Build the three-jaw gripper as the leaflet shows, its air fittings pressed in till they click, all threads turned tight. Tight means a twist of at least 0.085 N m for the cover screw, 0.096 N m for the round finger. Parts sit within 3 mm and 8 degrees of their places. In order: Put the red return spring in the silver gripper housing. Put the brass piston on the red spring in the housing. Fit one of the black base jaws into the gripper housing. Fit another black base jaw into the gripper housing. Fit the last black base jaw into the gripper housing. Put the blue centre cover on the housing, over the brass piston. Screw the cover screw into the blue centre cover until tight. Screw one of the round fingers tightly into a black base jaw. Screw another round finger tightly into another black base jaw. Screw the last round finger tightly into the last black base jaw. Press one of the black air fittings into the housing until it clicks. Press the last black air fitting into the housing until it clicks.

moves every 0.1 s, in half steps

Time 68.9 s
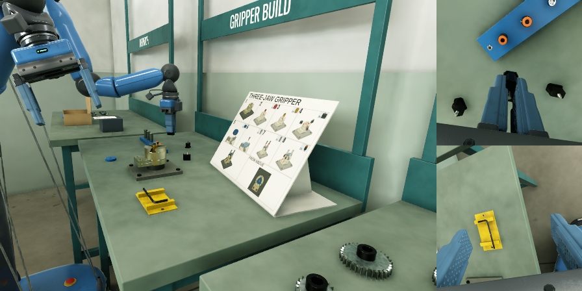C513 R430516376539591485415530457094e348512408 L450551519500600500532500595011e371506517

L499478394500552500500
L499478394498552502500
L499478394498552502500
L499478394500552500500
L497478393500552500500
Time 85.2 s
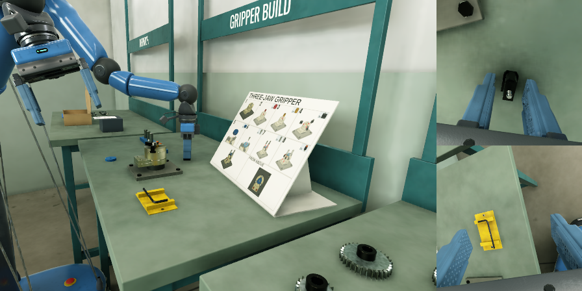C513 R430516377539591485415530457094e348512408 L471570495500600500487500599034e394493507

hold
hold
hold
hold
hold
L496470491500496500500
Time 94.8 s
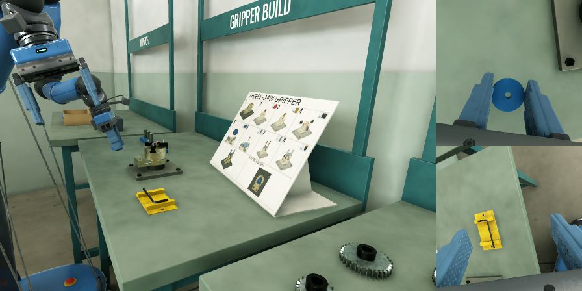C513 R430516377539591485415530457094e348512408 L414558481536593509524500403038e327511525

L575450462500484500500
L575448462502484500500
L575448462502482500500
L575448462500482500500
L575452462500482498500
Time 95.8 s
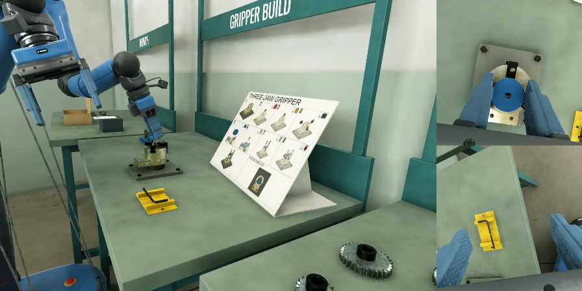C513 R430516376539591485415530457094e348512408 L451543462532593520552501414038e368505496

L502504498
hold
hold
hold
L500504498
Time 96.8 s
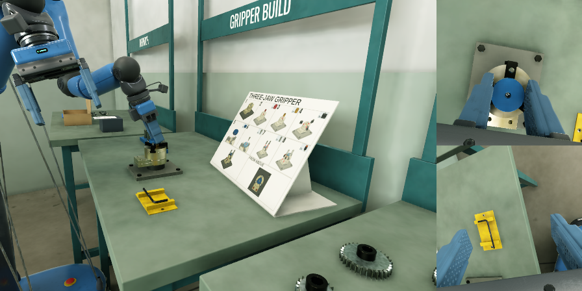C513 R430516377539591485415530457094e348512408 L451547462532593520551500414038e368505496

hold
L500500500500500500510
hold
hold
hold
hold
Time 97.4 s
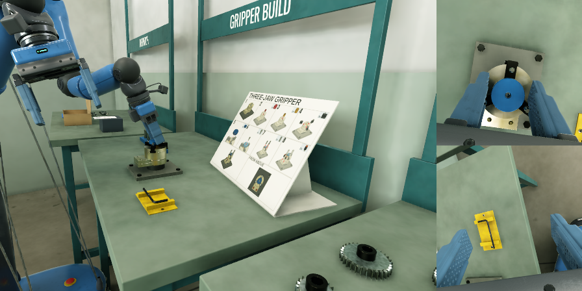C513 R430516377539591485415530457094e348512408 L451547462532593520551500414048e367505496

hold
L499476506496490499500
L497456514493478496495
L492468529483452494500
L485492544473428491495
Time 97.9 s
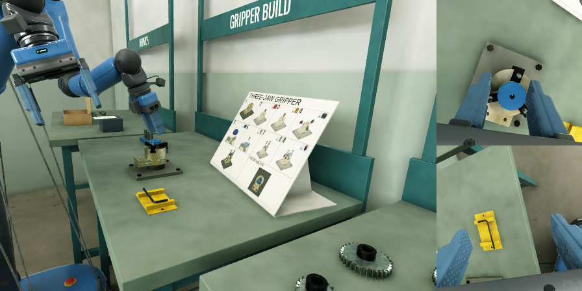C513 R430516376539591485415530457094e348512408 L450541466530594519572490432043e367505497

L483506552469416490495
L485510552471414490500
L486514550473414492495
L486516550473414492500
L486514550473414492500
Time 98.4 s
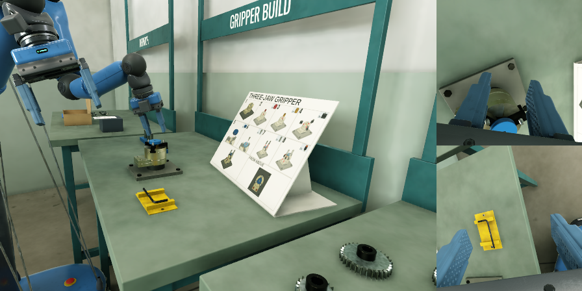C513 R430516377539591485415530457094e348512408 L446545481524596515596474511043e362508504

L486514550475414493500
L486514550477412493500
L484514550476412495495
L484514550478412496495
L486514550480412496495
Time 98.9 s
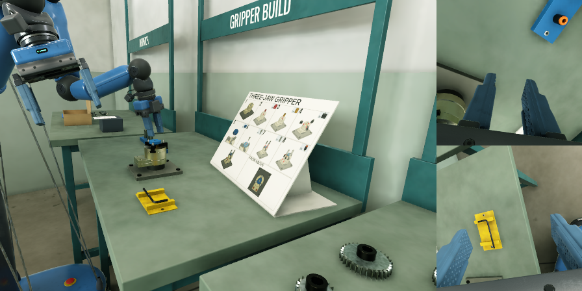C513 R430516377539591485415530457094e348512408 L442549495518598511553480583031e357510510

L486514550480412496494
L486514550482410496500
L486514550482410496500
L484514550484410499500
L484514550484410499500
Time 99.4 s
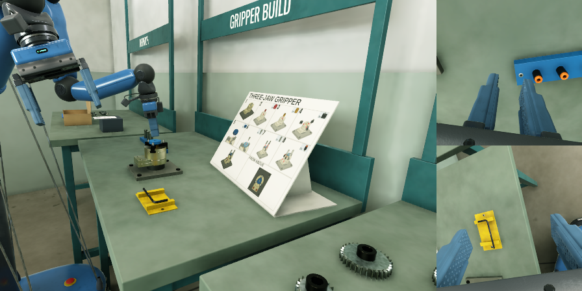C513 R430516377539591485415530457094e348512408 L438553509513599508470496595027e353511514

L486514550486410499500
L486514550487412502500
L486514550487410502500
L486514550489410502500
L484514550491410502500
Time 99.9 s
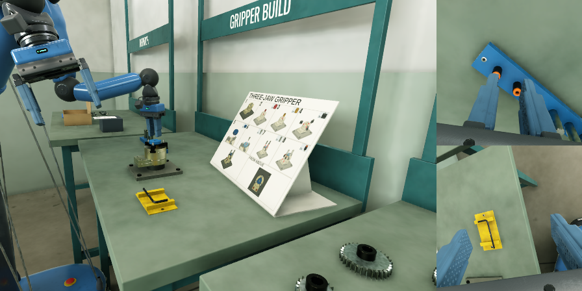C513 R430516377539591485415530457094e348512408 L434557523506600504408504540027e351511516

L484514550491410502500
L486514550493410503500
L486514550495410505500
L487514546495416505500
L491520535497436504500
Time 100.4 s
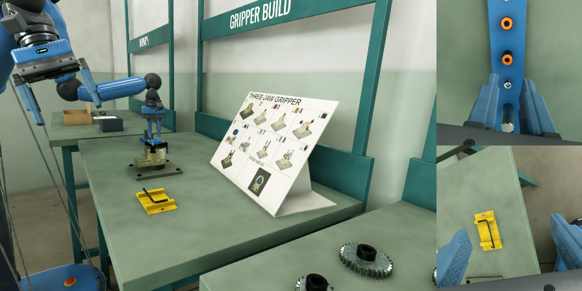C513 R430516377539591485415530457094e348512408 L430561536501600500408501460027e352511518

L494524521500460502500
L496516509500482500500
L499506504500494500500
L500500500
hold
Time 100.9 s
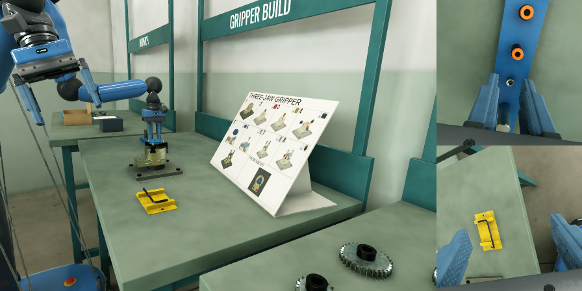C513 R430516376539591485415530457094e348512408 L429564538500600500415500448027e352511519

L500502500
L498514500
L498524500
L498516500
hold
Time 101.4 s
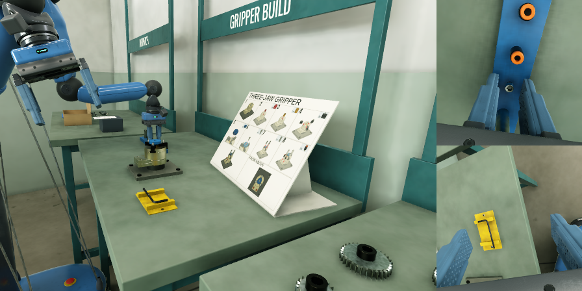C513 R430516377539591485415530457094e348512408 L429567538500600500414500448027e351511519

hold
L500500500500500500473
hold
hold
hold
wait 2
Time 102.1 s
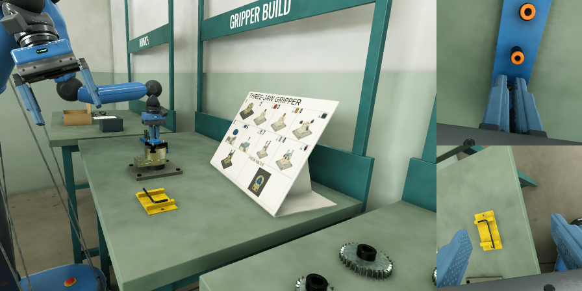C513 R430516377539591485415530457094e348512408 L429568538500600500414500448009e351511519

hold
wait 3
L499470496
L502442488
L510442461500496500500
L518452430500492500500
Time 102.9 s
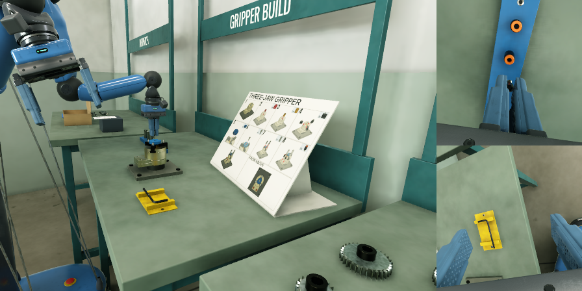C513 R430516377539591485415530457094e348512408 L430557532500600500416501446009e352511518

L524462413500490500500
L525470405498490500500
L525474405498490502500
L525476407500488500500
L523476407500488500500
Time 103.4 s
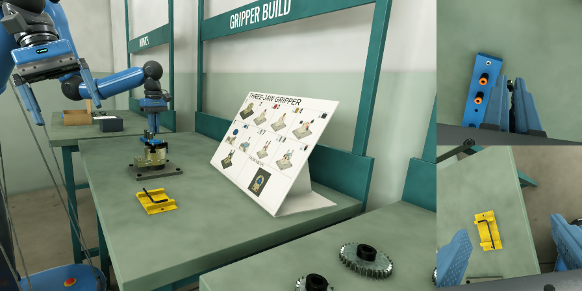C513 R430516377539591485415530457094e348512408 L437549506500600501422501438009e359510514

L525474405498490500500
L525474405498490500500
L525476405498490500500
L525476405498490500500
L525474407500488500500
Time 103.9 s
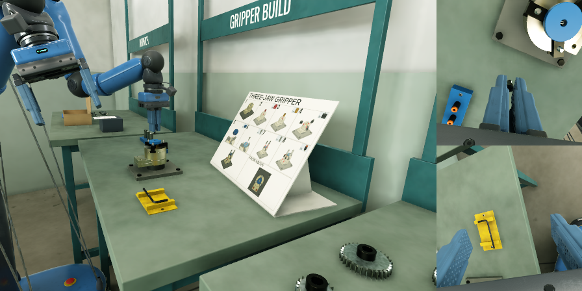C513 R430516377539591485415530457094e348512408 L444542480500600500428500430009e370506506

L523476407500488500500
L523480409498490500500
L518498430498492500500
L511516455
L506514479
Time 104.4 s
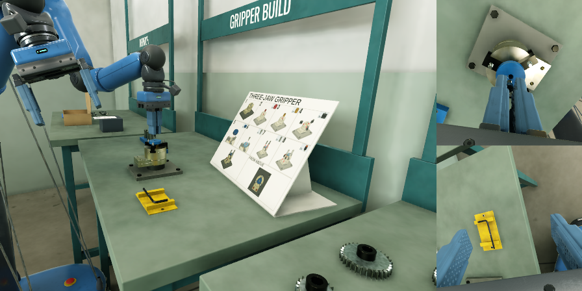C513 R430516376539591485415530457094e348512408 L449542461500600500433500425009e379500496

hold
L500500502500498500500
hold
L498500500500500500500
hold
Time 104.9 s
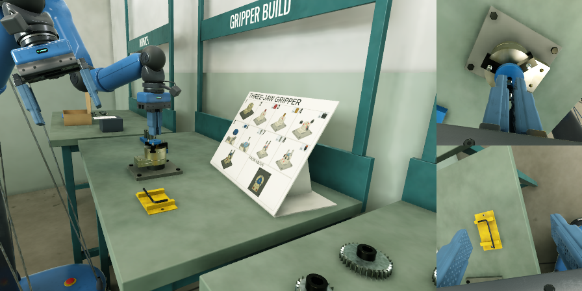C513 R430516377539591485415530457094e348512408 L449542461500600500434500425009e379500495

L500504500
L500506500
L500508502
L500508502
L500510500
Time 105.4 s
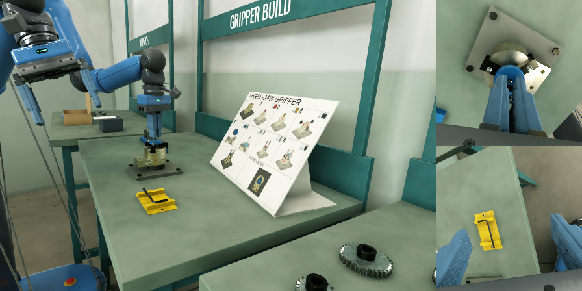C513 R430516377539591485415530457094e348512408 L449544461500600500434500425009e379500496

L500510500
L498508500
L500506500
L500504500
hold
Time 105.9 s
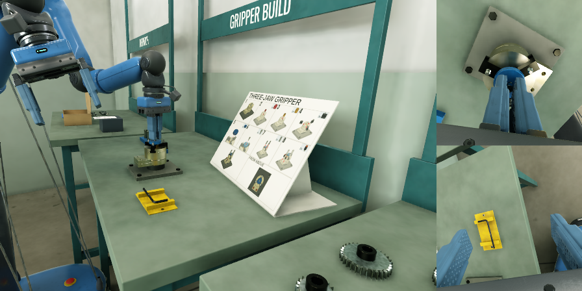C513 R430516377539591485415530456094e348512408 L449545461500600500434500425009e379500496

hold
L500506500500546500500
L500506500500592500500
L500506500500606500500
L500506500500608500500
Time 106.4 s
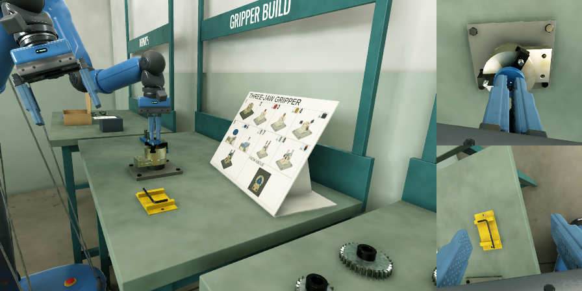C513 R430516377539591485415530457094e348512408 L449545461500600500402500479009e379500496

L500506500500610500500
L500508500500610500500
L500508500500610500500
L500508500500608500500
L500508500500608502500
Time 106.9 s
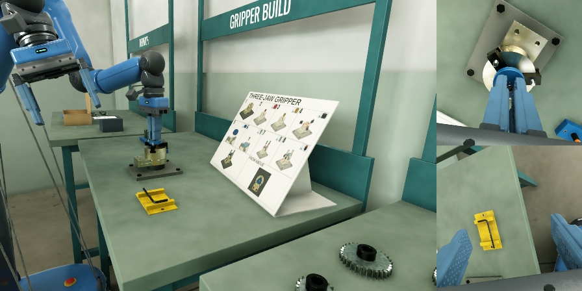C513 R430516377539591485415530456094e348512408 L449545461501600500431501573009e378500496

L500508500502610502500
L500508500500610500500
L500508500500608500500
L500508500500608500500
L500508500500610500500
